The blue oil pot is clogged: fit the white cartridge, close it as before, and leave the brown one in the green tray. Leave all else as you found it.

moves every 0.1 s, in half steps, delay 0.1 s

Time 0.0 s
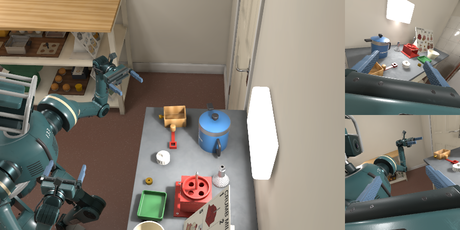C546 R399789469511507599599510488110e360853407 L449791576571507430430500429110e397861616

hold
R500496500 L500496500
R500488500e500488500 L500488500e500488500
R500474500e498474500 L500474500e500474498
R500464500e498462500 L500462500e498464498
R500454500e502454500 L500454500e500454502
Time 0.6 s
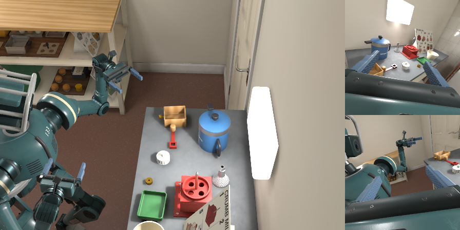C546 R399785469511507599599510488110e361850407 L449786576571507430430500429110e397858617

R500446500e506448499 L500446500e503446506
R500448500e504450498 L500448500e503448506
R500454500e502456498 L500454500e502456502
R500462500e498462500 L500462500e500462498
R500462500e498462500 L500462500e500462498
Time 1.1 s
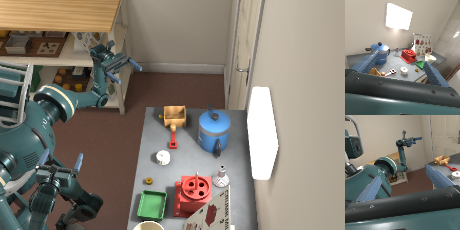C546 R399772469511507599599510488110e361837406 L449773576571507430430500429110e398845618

R500460500e500460500 L500460500e500460500
R500462500e500462500 L500462500e498462500
R500462500e500462502 L500462500e498462498
R500460500e500460500 L500460500e500460498
R500458500e500458500 L500458500e500458500
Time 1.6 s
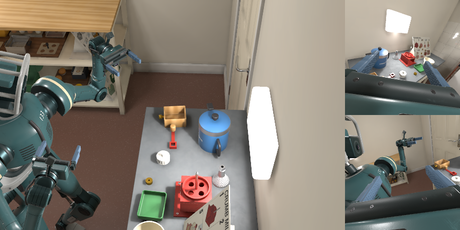C546 R399761469511507599599510488110e361827406 L449762576571507430430500429110e397834617

R500458500e500458500 L500458500e500458500
R500460500e500460500 L500460500e500460500
R500462500e498462500 L500462500e500462498
R500470500e494468501 L500470500e497470494
R500482500e494480503 L500482500e495482492
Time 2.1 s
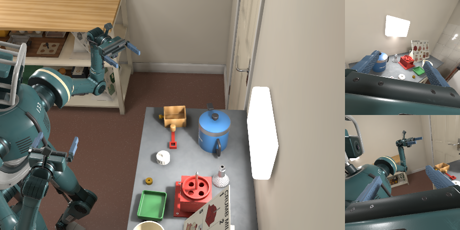C546 R399750469511507599599510488110e361816406 L449751576571507430430500429110e397823617

hold
hold
hold
hold
hold
B501501500
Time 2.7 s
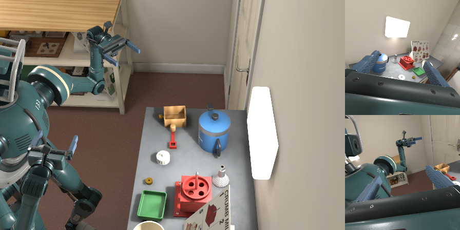C546 R399749469511507599599510488110e360813407 L449750576571507430430500429110e397821616

B505505502
B512511505
B519518509
B526524511
B530528513
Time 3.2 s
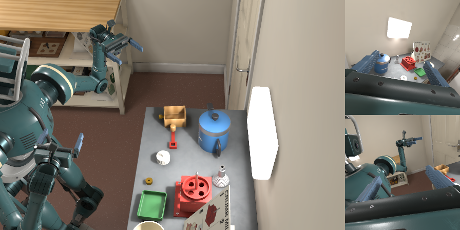C546 R405749472510507599599509490110e368813409 L454750580572507431431500428110e401821619

B534532515
B536534516
B537535516
B536534516
B534532515
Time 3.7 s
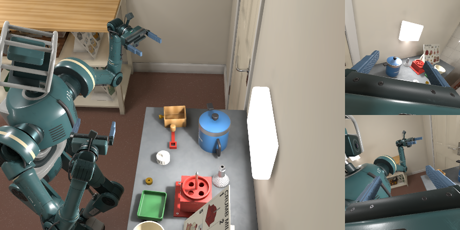C546 R432749485504507600599510495110e398813420 L474750595576507435435500424110e419821632

B531530514
B527526512
B522520510
B516514507
B509508504
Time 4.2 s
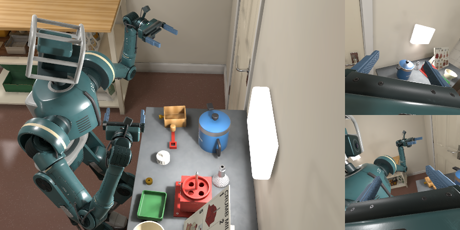C546 R454749498499507600600510500110e423813431 L491750610579507439439500421110e434821643

hold
hold
hold
hold
hold
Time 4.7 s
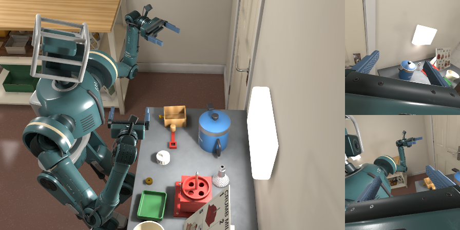C546 R457749499498507600600510501110e427813432 L493750612580507440440500420110e436821645

E495506
E482525
E466547
E458558
E466547
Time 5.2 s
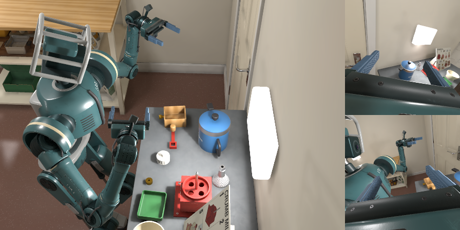C546 R457749499498507600600510501110e427813432 L493750612580507440440500420110e436821645

hold
hold
hold
hold
hold
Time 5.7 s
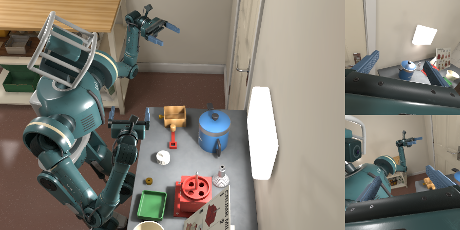C546 R457749499498507600600510501110e427813432 L493750612580507440440500420110e436821645

hold
R520512509494506502460 L512516486506506502460
R541524517486512504460 L527534473512512506460
R559536526480518505460 L541552461516518511460
R573544533476524505460 L552564452520524515460
R579546533474526505460 L556570448522526515466
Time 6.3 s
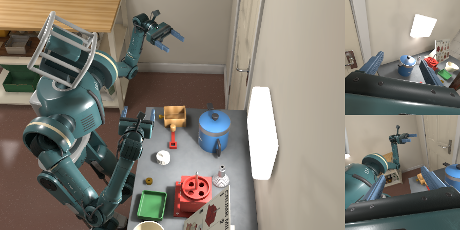C546 R467755504508518598599512490083e428811432 L500759605572517433431503427085e436821645

R579546531474526507463 L558572448524526515500
R579548533474526507500 L558572448524526515500
R579548533472526507500 L558570448524526515500
R579548531472528505500 L558570448524526513500
R579546531474528505500e533472525 L558568450524526513500
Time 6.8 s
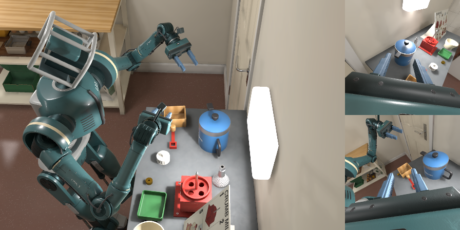C546 R488768513528543586592512464042e435802433 L516778591549542424415506448056e440812650

R577546529474526507500e537472533 L556568450522526515500e556442502
R575546529474524507500 L552568452522524515500e569464478
R575546529474526505500 L550570452522524513500e576490455
R573544529474526505500 L546568450522524513500e578504439
R561536524478522505500 L532556453518520511500
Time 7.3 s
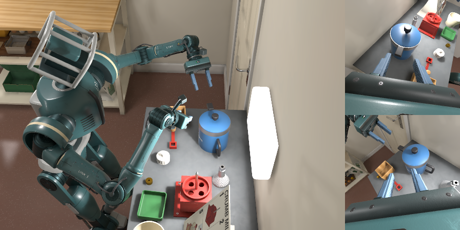C546 R509780520543564564581505441042e444794441 L530797577524563426404502471056e456801647

R547526518484516503500 L517540463514516506500
R524514509492510502500 L507522480508508502500
R506504504
hold
hold
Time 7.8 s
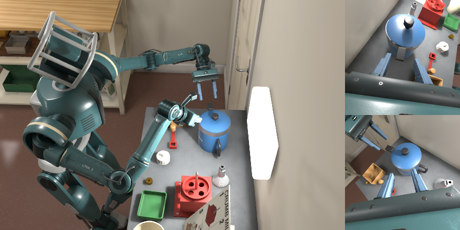C546 R517785524547571552574500433042e449789449 L534805571514570430402500481056e466802637

L506514490500502500500
L511530480500504500500
L511538472500506500500
L507536472500506500500
R500500500 L505528474
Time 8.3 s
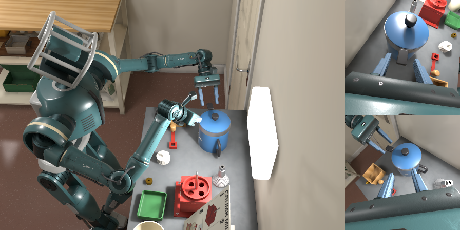C546 R517785524547571552574500433042e449789449 L536811566512570430401500484056e467804635

L503518482
L500510490
L500504496
hold
L500500500500500500460
L500498500500500500460
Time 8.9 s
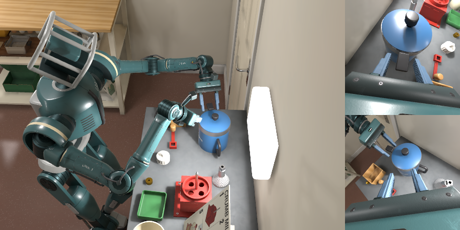C546 R517785524547571552574500433042e449789449 L536815563511570430401500485056e468806632

L500498500500500500460
L500500500500500500460
L500500500500500500463
hold
hold
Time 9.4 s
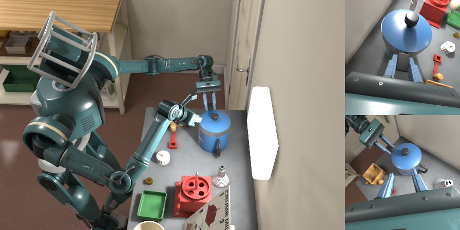C546 R517785524547571552574500433042e449789449 L537815563511570430401500485026e468806632

hold
L500498500
L500484500
L500470502
L502458502498498500500
R502502502 L506456508498494500500
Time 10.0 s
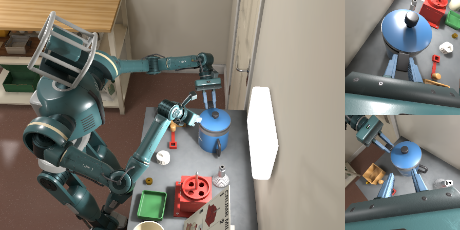C546 R517785524547571552574500433042e449789449 L537811563511571430401500484026e469805632

R516508513 L517464535498486500500
R535518529 L528474563498478500500
R556524548 L537488581496474500500
R572530560 L541496587498472500500
R576536563500500498500 L541498587500470500500
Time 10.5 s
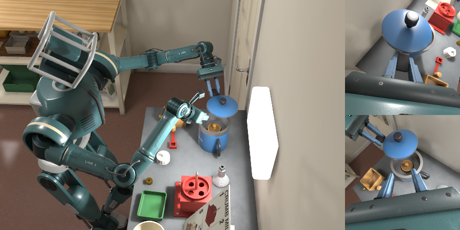C546 R526789531547571553574501433042e452788455 L543804577523570433405499467026e468800637

R572540559 L537496583500472498500e483492521
R555538544 L528496565498478498500
R535532527 L519496543498486498500
R518518513 L509496520
L502496504500498500500
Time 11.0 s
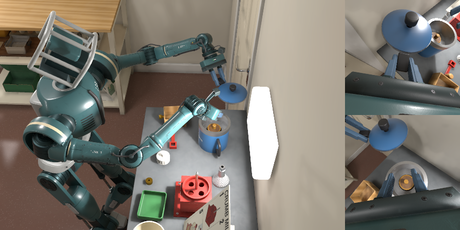C546 R541799543547571552574500433042e456785473 L551803595536570439414500449026e464797642

hold
hold
L500500500498500498500
hold
R500510500
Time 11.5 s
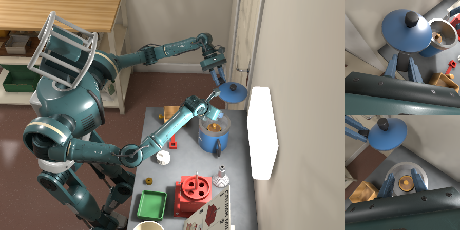C546 R541799543548571552574500433042e456785474 L551804595536570439414500449026e464797642

R498526500
R498544500
R498562500
R498564502
R498556502
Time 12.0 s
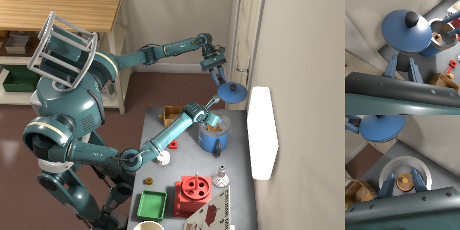C546 R541810543547571552574500433042e455790473 L551804595537570439414500449026e464797642

R498542502
R500532500
R500520500
hold
hold
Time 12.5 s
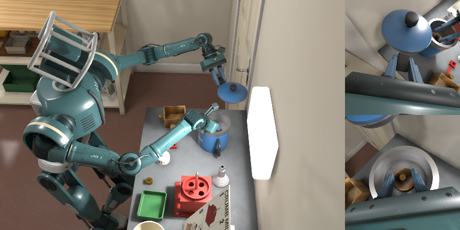C546 R541819544548571552574500433042e454796473 L551804595537570439414500449026e464797642

R500500500500500500460
R500500498500500500460
R498500500500500500463
hold
R500500500
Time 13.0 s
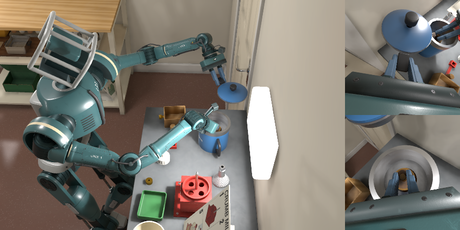C546 R541819544548571552574500433016e454796473 L551804595537570439414500449026e464797642

hold
R500496500
R500480500
R500456500
R500434500
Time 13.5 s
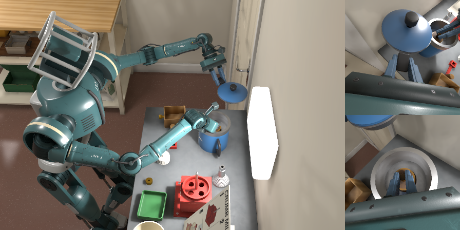C546 R541816544548571552574500433015e454795473 L551804595536570439414500449026e464797642

R496420498e510464502
R483416481500504500500
R465424461500508500500
R448446438500508500500
R435470424500508500500
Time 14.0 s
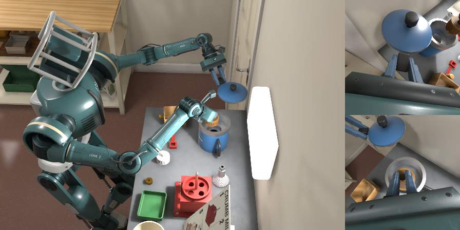C546 R536796538550570551571500430014e455788468 L551804595536570439414500449026e464797642

R431490418500508502500
R431500418500508502500
R431508418500508502500e455534422
R431514416500510502500
R433520416500510502500
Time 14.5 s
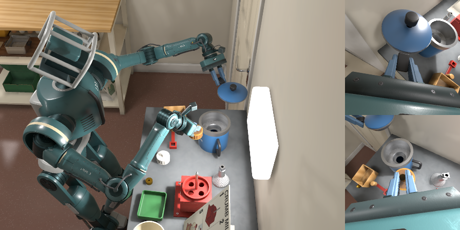C546 R517794516554570546565500424014e446794445 L551803595536570439414500449026e464797642

R433524418500508502500
R433526418500508502500
R435528416500510500500
R435532418500510500500
R437536420500508502500
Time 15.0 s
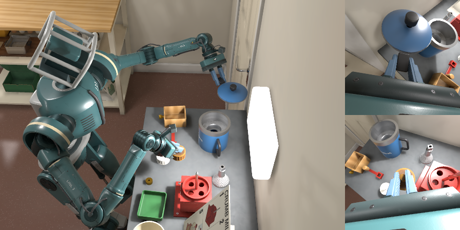C546 R500800493558570541558500419014e427802425 L551804595536570439414500449026e464797642

R439540420500508502500
R439542420500510502500
R441546420500510500500
R445550424500508500500
R450556426500508500500
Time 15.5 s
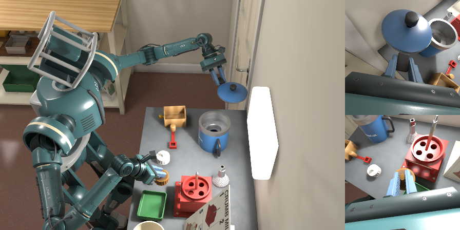C546 R483812471561570536551500414014e398803410 L551804595536570439414500449026e464797642

R458560435500508502500
R474552453500508502500
R487542470
R495524484498502500500
hold
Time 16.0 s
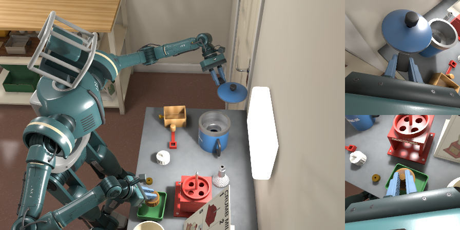C546 R476825458563571533546500411014e375796405 L551804595536570439414500449026e464797642

hold
hold
R502512502
R502526502
R500532502
R498530502
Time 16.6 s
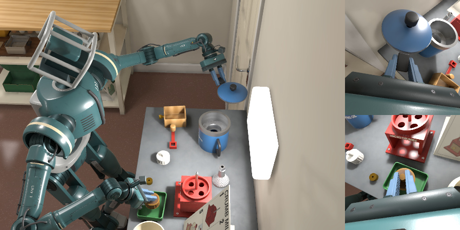C546 R476828458563571532546500411014e375797405 L551804595537570439414500449026e464797642

R500524500
R500520500
R500512500
R498506500500500500521
hold
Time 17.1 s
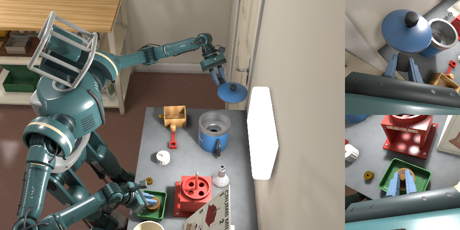C546 R476835458563571532546500411014e374799406 L551804595537570439414500449026e464797642

R500502500
hold
R500500500
hold
R498496500
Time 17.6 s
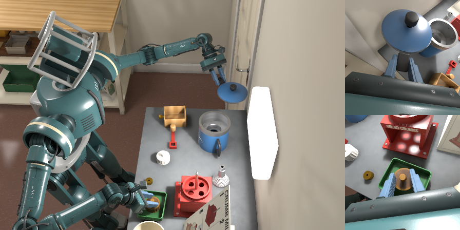C546 R476835458563571532546500411035e374799406 L551804595537570439414500449026e464797642

R500480500
R500462502500500500507
R502460506
R504468514
R509474540500498500500
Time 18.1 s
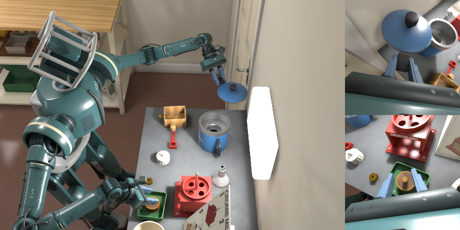C546 R476828459563571532546500411042e375797406 L551804595537570439414500449026e464797642

R516478569500496500500
R519480589500494500500
R519482597500494500500
R519484601500494502500
R517486603500494502500
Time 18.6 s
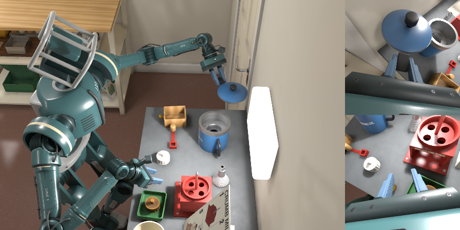C546 R480822480561571535549500413042e393809412 L551804595537570439414500449026e464797642

R517488603498494500500
R515492603498494500500
R515500601500496502500
R511506594500496502500
R507512574500496500500
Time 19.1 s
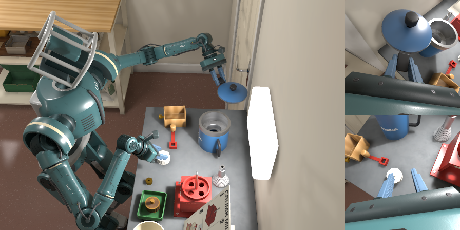C546 R485821508558573537554500416042e418818429 L551804595537570439414500449026e464797642

R504514548500496500500
R501510524
hold
hold
hold
hold
